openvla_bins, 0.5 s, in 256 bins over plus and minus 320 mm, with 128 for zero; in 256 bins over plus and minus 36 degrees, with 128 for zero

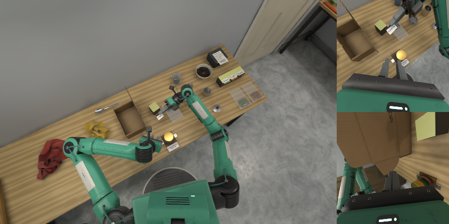R -46 4 1092, -74 60 30, 42 8 90, 0. L -73 144 973, 16 -18 97, 96 26 -11, 20. Base. Camera 1221, 0 -35 -94

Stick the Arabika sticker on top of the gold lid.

148 170 141 130 132 136 0 140 133 150 128 128 128 47 128 128 128
